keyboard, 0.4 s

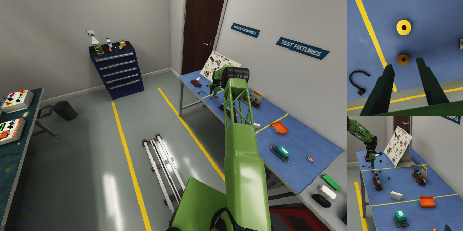R 421 848 1005, 2 100 1, 46 0 -89, 42. Base. Camera 892, 0 76 65, 100 0 0

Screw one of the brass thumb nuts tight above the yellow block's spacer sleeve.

> a2 f5 w3 j1
